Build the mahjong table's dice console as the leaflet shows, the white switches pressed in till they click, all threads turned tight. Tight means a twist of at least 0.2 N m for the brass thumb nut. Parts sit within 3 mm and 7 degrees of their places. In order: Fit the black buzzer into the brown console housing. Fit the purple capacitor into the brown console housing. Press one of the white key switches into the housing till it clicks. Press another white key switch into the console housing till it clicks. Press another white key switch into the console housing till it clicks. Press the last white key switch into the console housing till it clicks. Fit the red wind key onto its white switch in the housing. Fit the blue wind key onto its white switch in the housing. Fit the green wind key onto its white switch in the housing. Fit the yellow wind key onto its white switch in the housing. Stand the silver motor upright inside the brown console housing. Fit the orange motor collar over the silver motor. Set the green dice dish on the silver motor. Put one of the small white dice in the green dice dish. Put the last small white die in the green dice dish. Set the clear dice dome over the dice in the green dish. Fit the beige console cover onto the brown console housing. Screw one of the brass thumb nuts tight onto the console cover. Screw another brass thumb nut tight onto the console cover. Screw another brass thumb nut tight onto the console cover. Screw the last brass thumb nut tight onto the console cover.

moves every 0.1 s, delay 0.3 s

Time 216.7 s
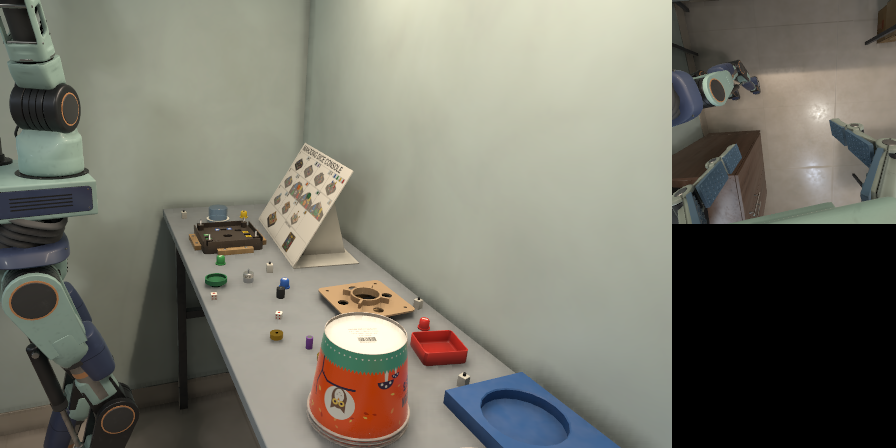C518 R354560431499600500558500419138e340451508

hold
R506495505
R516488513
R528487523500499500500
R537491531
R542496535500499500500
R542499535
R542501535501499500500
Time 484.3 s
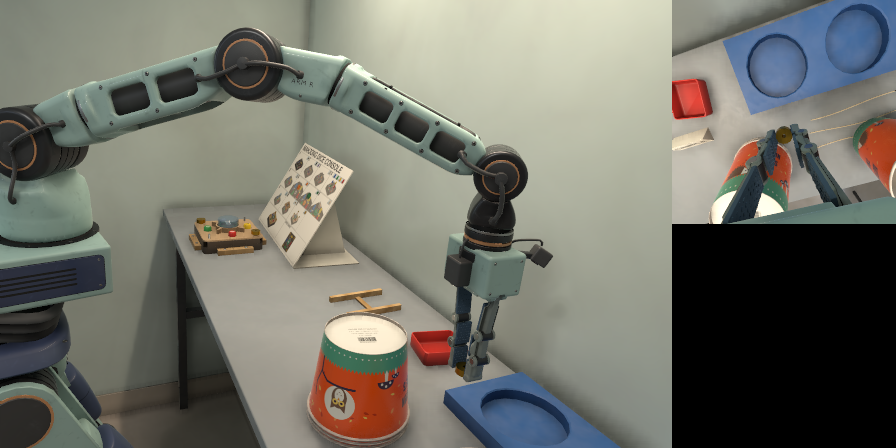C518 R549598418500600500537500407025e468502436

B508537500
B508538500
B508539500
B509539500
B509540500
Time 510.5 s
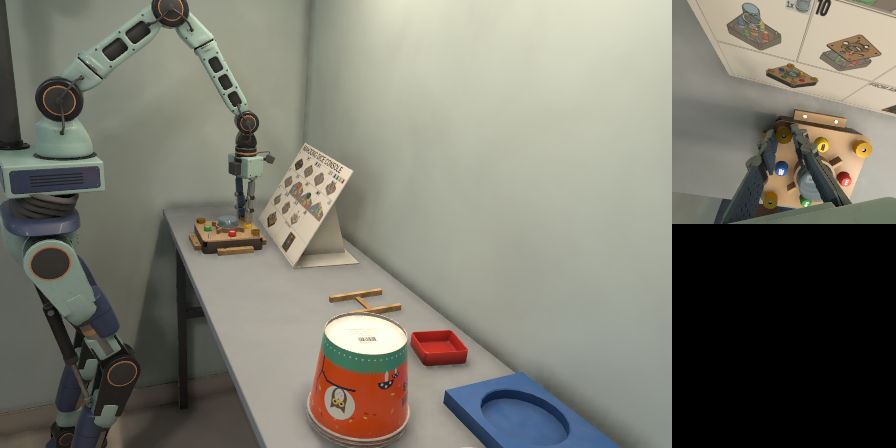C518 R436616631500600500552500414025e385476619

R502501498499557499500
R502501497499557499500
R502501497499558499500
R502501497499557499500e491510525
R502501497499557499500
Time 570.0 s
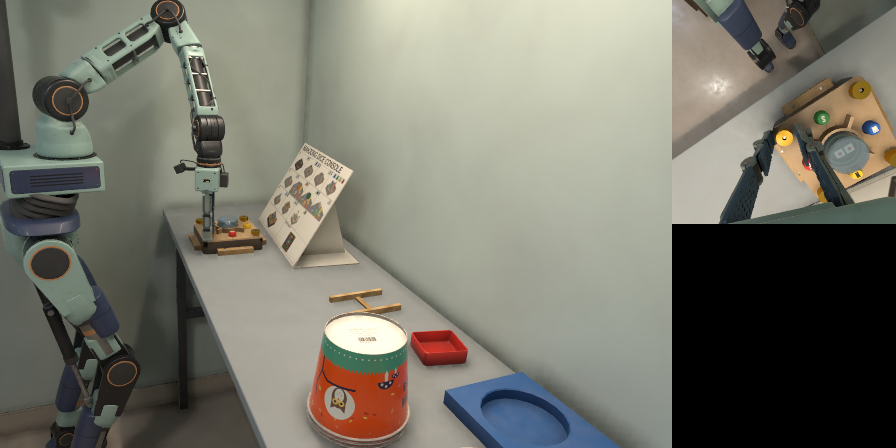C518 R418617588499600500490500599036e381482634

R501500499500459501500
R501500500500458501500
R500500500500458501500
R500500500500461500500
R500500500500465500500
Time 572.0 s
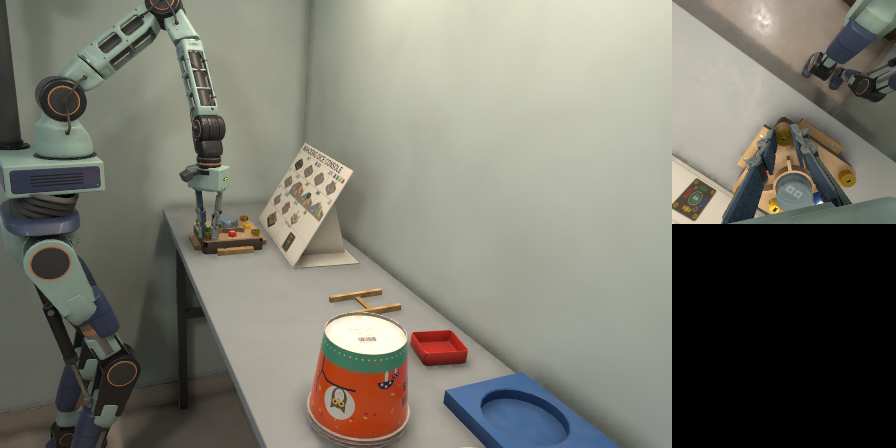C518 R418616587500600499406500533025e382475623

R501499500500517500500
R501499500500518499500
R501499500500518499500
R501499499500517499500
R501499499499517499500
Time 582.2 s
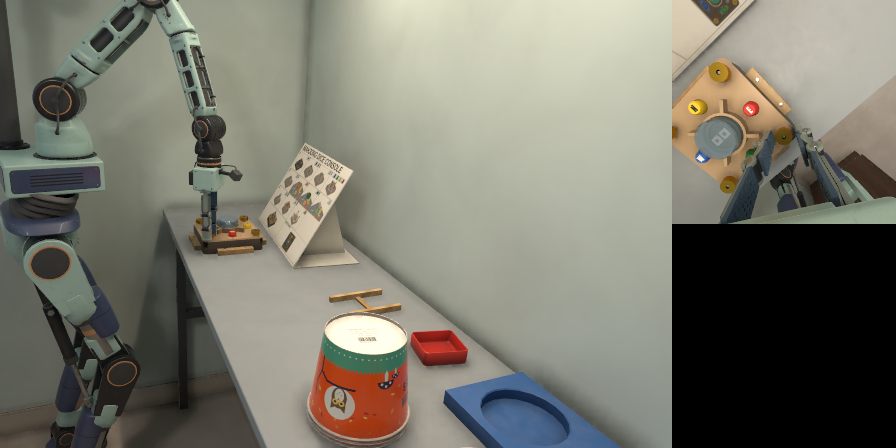C518 R418616587500600499526499403036e383467597

R500500500500443501500e499499484
R500500500500443501500
R500500500501442501500
R500500500501443500500
R500500500500443500500
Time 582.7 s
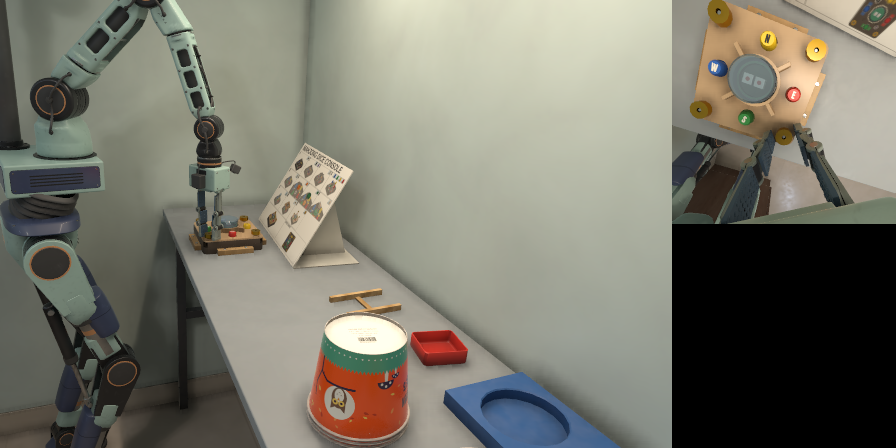C518 R418616587500600499598500478036e383467588

R499500501500442500500e499501484
R500500501500442500500
R499500500500443500500
R500500500500451500500
R500500500500460500500
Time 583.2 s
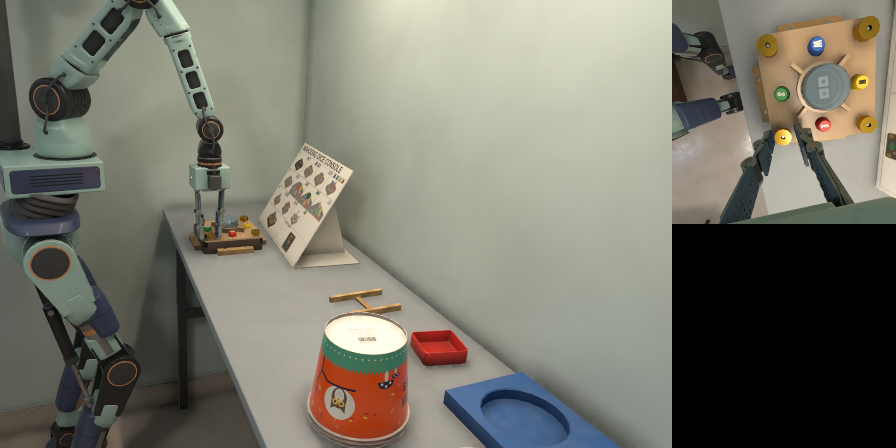C518 R419616587500600499572501569036e383467578

R500500500500472501500
R500500500501481501479
R500500500501490500500
R500500500500497500500
hold
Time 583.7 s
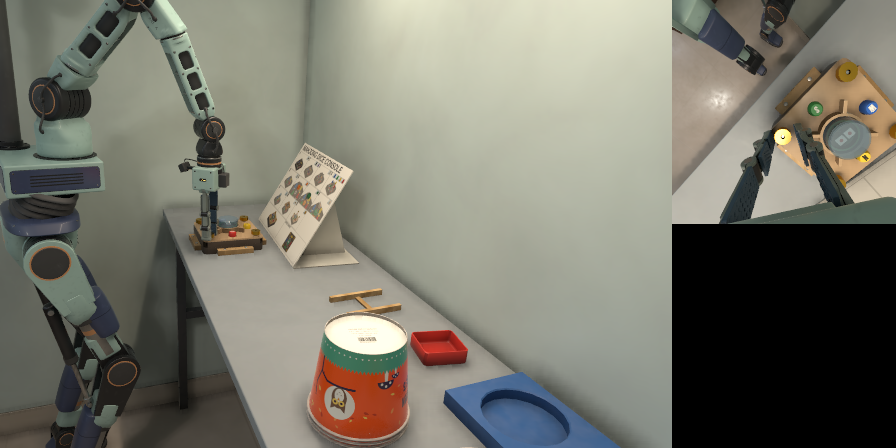C518 R419616587500600499505501600036e382469570

hold
hold
hold
hold
R500500501500510499500
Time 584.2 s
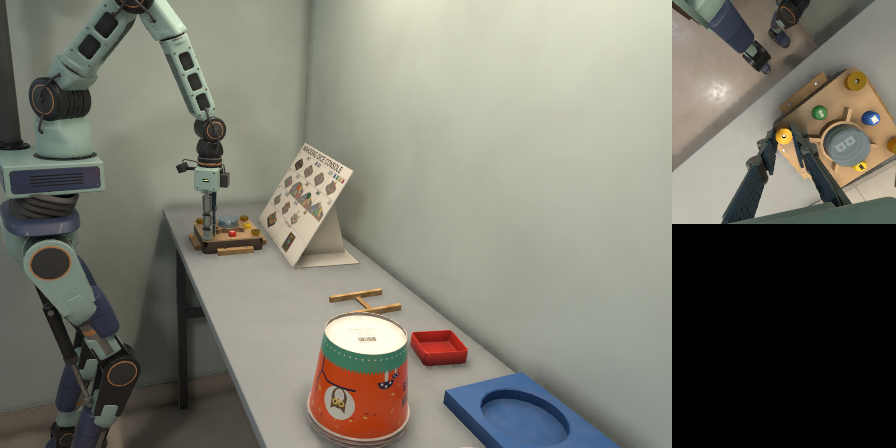C518 R419616587500600499500501600025e383469569

R500500501500520499500
R500500501500524500500
R500499501500524500500
R500499500500524500500
R500499500500524500500
R500499500500524500500
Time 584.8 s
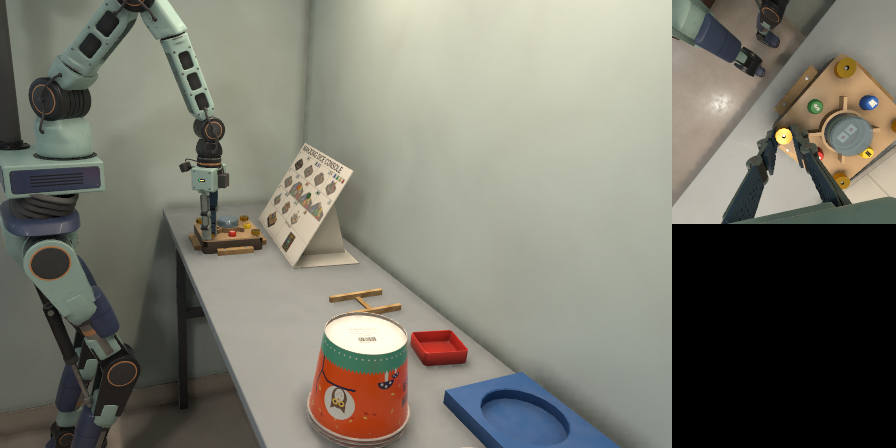C518 R418617587500600499527501596024e383468573

R501499500500524500500
R501499500500524500500
R501499500500524500500
R500499500500524500500
R500499500500524499500
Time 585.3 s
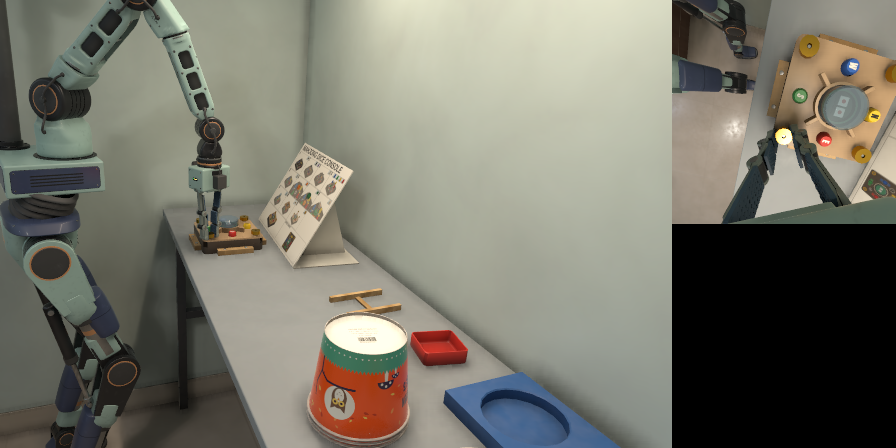C518 R418617587500600499570501572024e383468577

R500499500500523499500
R500499500500523500500
R500499500500524500500
R500499500500524500500
R500499500500523500500
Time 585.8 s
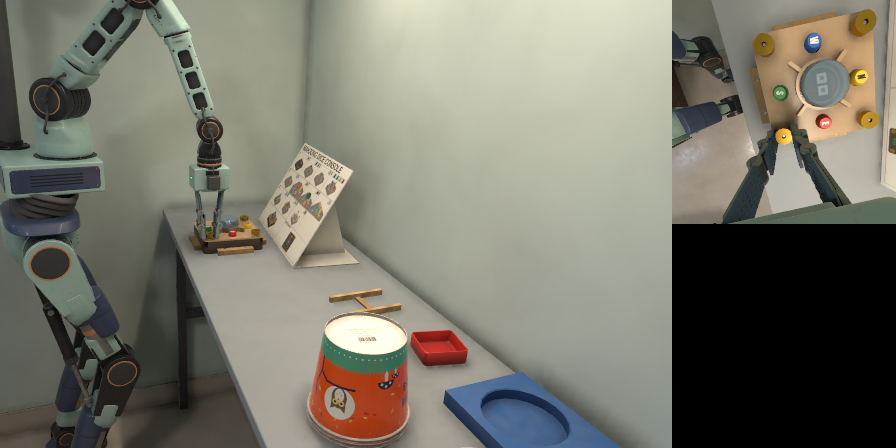C518 R418617587500600499592500539024e383467582

R500499500500523500500
R500499500500523500500
R500499499500524500500
R501499499500524500500e500499513
R501499499499524500500
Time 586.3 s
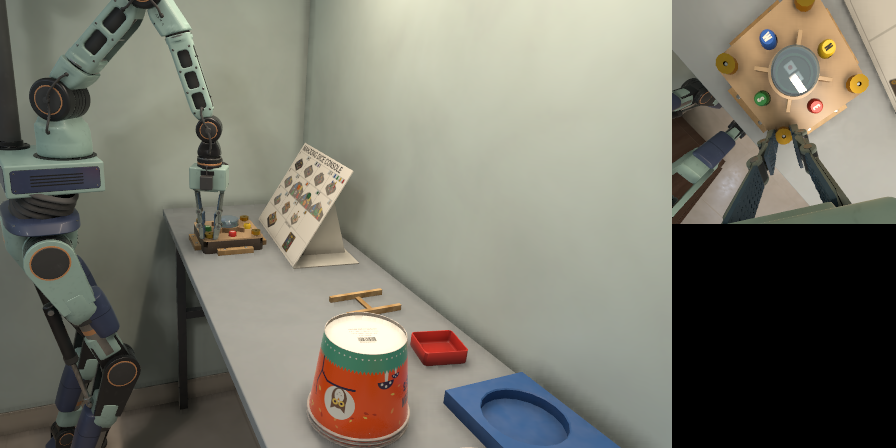C518 R418617587500600500600500495024e383467585

R500499500499523500500
R499499500500523499500
R499499500500523499500
R500499500500524500500
R500499500499524500500
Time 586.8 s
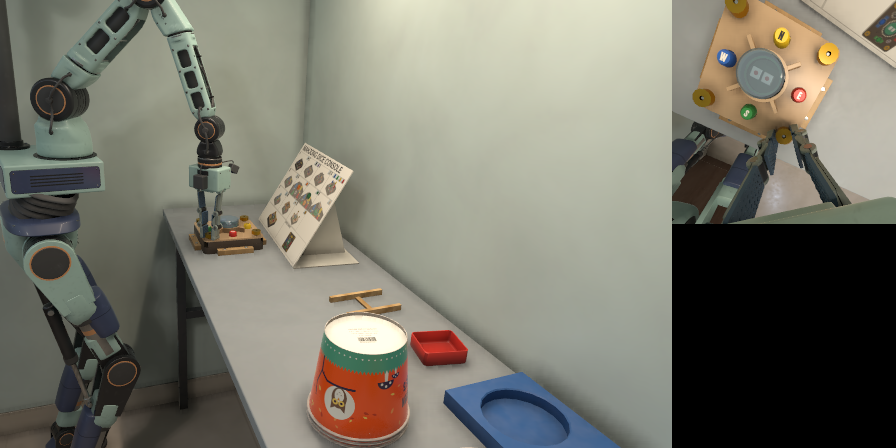C518 R419617587500600500586500448024e383467591

R500499500499523500500
R500499500500524499500
R500499499500524499500
R500499499499523500500
R500499499499523500500
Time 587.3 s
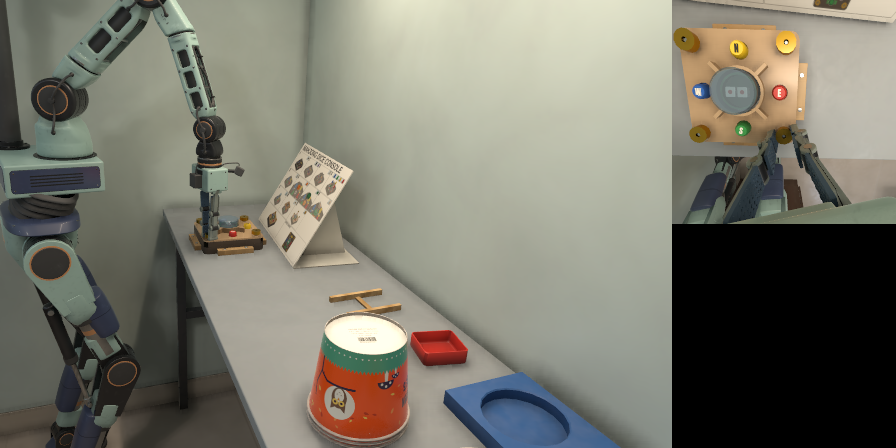C518 R418617587500600499558500419024e383467595

R500499500499524499500
R500499499499524499500
R500499499500523499500
R500499499499523500500
R500499499499524500500
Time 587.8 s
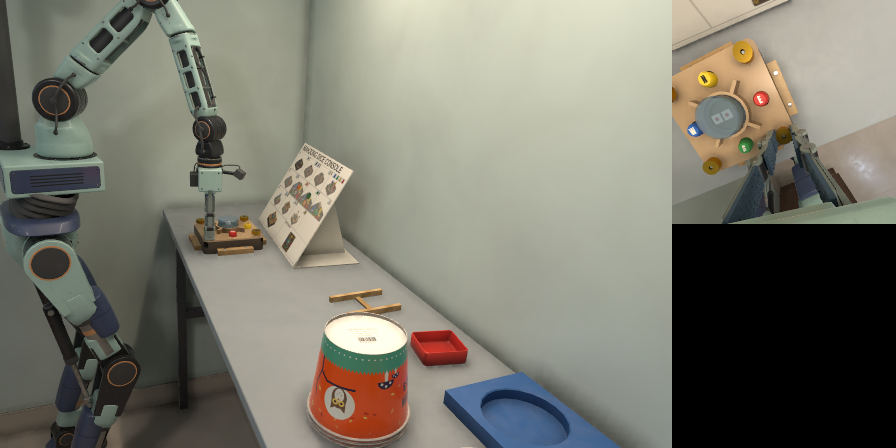C518 R418617587500600499513500401024e383468600

R500499499499524499500
R500499499499524499500
R500499499499524500500
R500499498500524500500
R500499498500523500500
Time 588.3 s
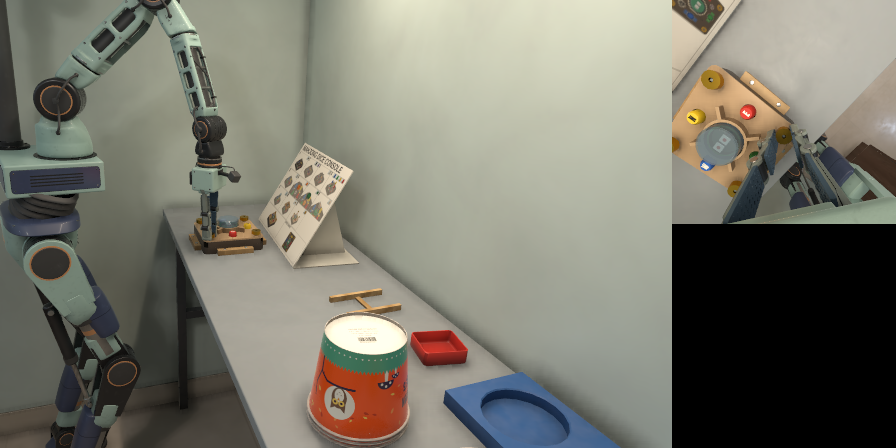C518 R418617587500600499473500404024e383468604

R500500500500499500500
hold
hold
hold
hold
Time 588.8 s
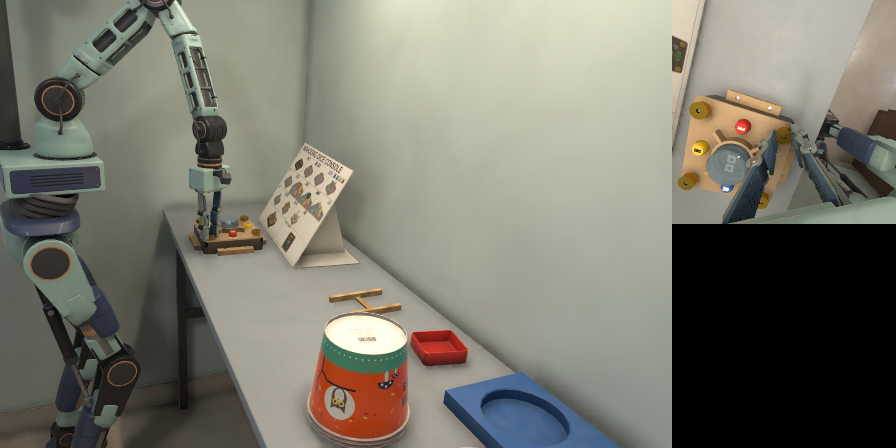C518 R419617588500600500453500412024e383469606

R499500500500505500500
R499500500500511500500
R500500499500515500500
R501500499500517500500
R501500499500518500500
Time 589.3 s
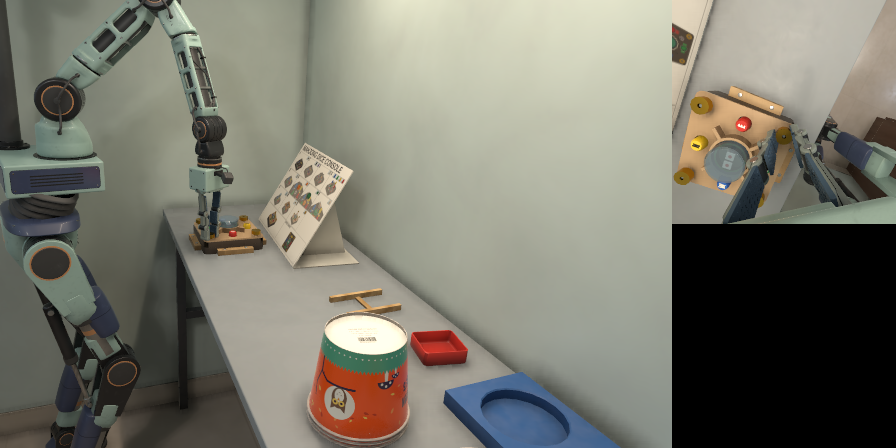C518 R418617588500600500449500414024e383469606

R500500499499517500500
R500500499499517500500
R500500499500516500500
R500500499500511500500
hold
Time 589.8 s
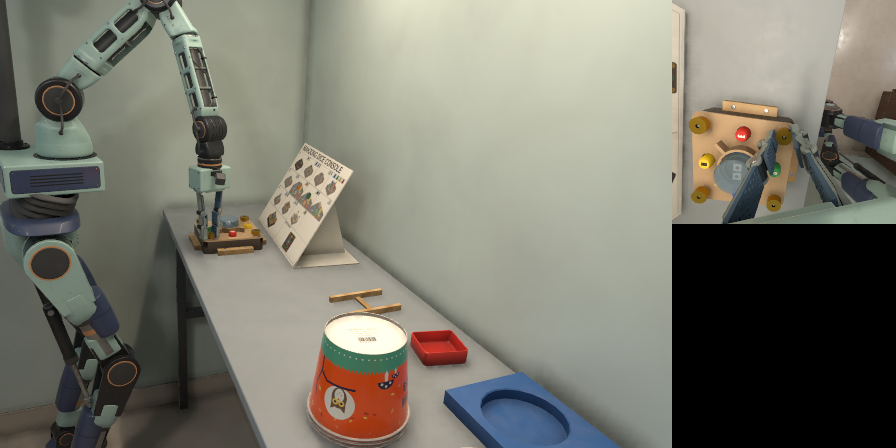C518 R418617588500600500428499431025e383470609

hold
R500500500500501500510
R500500500500501500507
hold
R500500501
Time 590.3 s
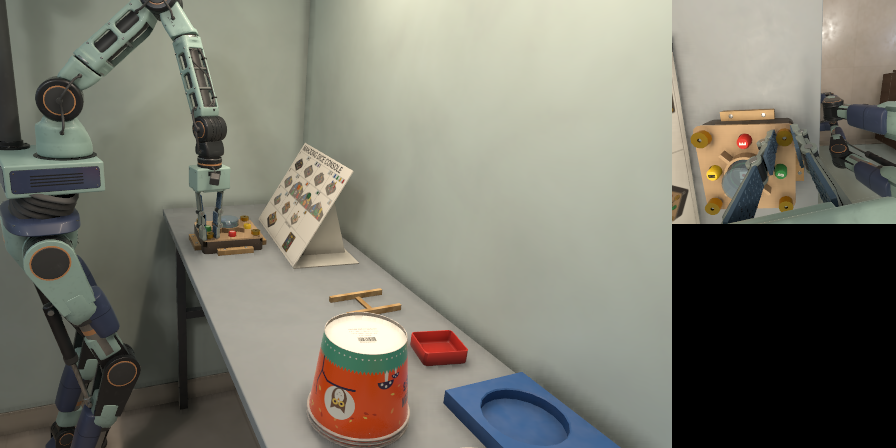C518 R419617587500600500420500440025e383470610

R500498501
R500486500
R500473501
R503464508
R507462517500500500538
